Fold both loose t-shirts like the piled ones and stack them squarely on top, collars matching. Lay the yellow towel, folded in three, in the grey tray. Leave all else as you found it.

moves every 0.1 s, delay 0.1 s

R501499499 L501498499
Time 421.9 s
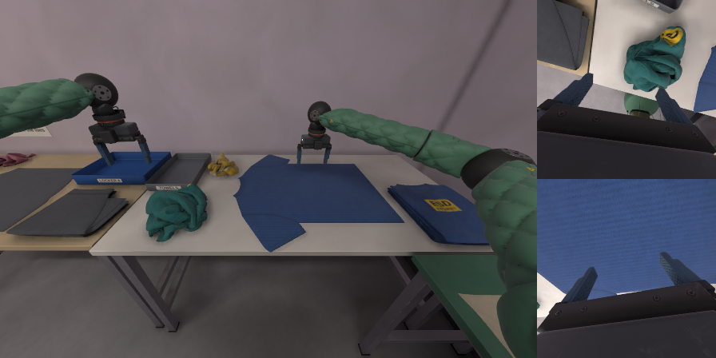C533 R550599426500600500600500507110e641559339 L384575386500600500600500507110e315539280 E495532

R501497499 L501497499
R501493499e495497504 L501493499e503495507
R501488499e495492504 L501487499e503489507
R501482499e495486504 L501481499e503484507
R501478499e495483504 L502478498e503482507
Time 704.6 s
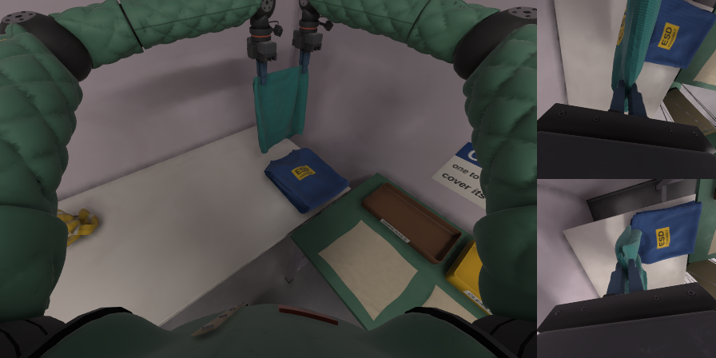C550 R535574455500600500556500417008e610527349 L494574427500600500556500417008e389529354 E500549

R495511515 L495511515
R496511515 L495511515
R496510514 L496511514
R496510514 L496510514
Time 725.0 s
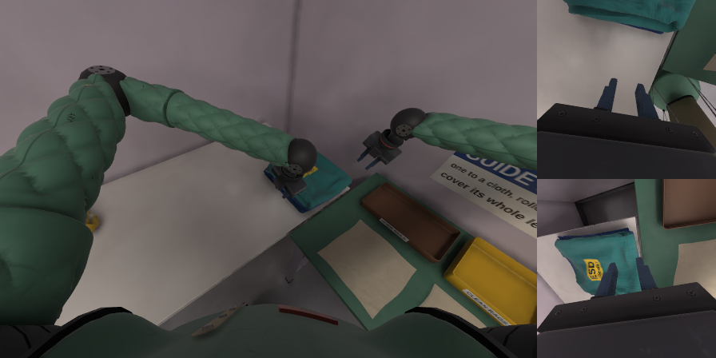C550 R594629376486597520559524423036e684556273 L505631344487597520554524420036e390551359 E500549

R497480512496495496503 L458488505496500498503
R496481511496495496500 L458489505496500498500
R497481512496495496503 L459489505496500497503
R497481513496495496500 L458489505496500497500e453495471
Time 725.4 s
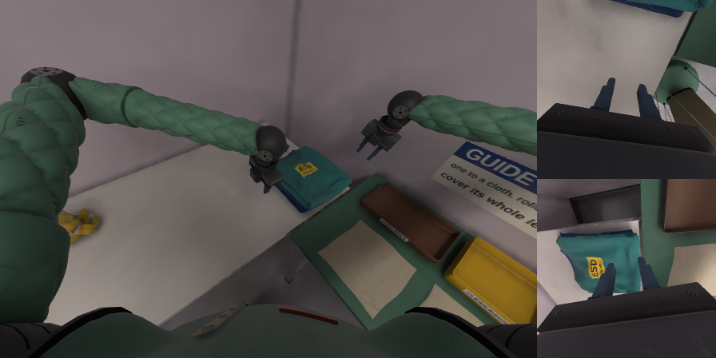C550 R593620382490599513566516427042e681554281 L487626347492599514555516418042e367550349 E500549

R497481512496495497500 L458488505496500497500e455496469
R497480512497495497500 L458488505496500497500e456498467
R498480512497495496505 L458489505495500497505e459500466
R497480512497495496500 L459488506496500497500
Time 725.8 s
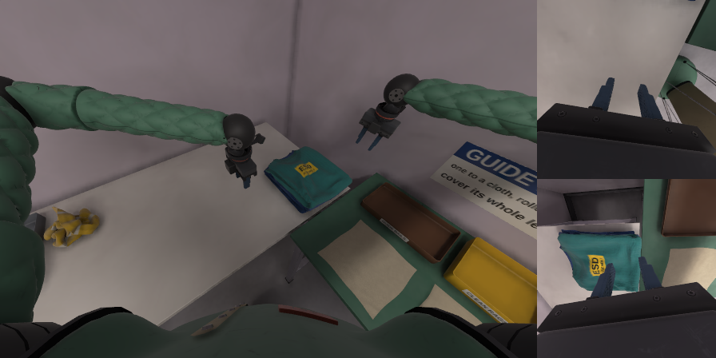C550 R593614387494600508571510430047e678551288 L472623350495600509555510417047e348548335 E500549

R497481513496495496503 L458489506496500497503
R497481513496495496500 L458489505496500498500
R498482512496495496500 L461489505496500498500
R498488506e490492516 L475492502
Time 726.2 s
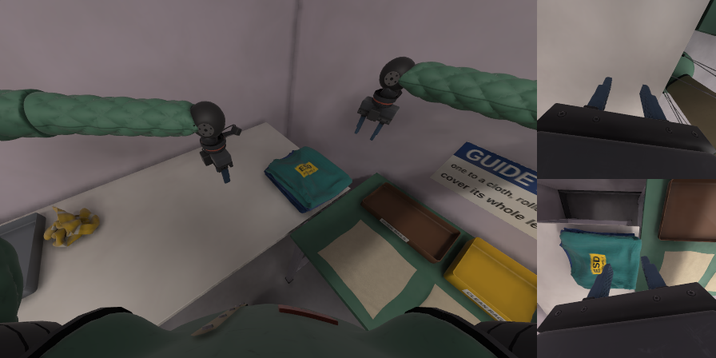C550 R592606393499600502576502436050e674548296 L455618353499600502556502417050e333548319 E500549

Re493496511
R501498499
R501499499 L501499499
hold
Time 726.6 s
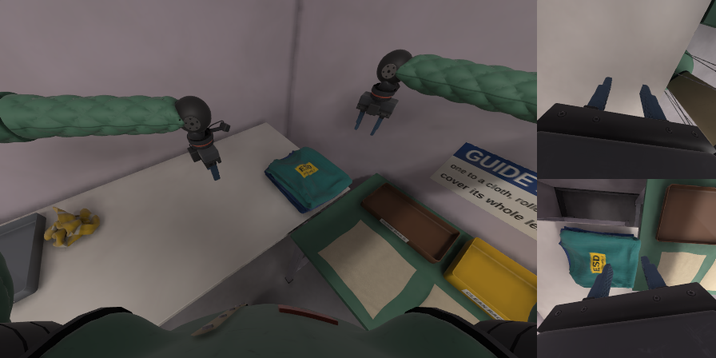C550 R592605394500600500578500437050e674548297 L451618353500600501556501417050e331549317 E500549

hold
hold
L498499500
hold
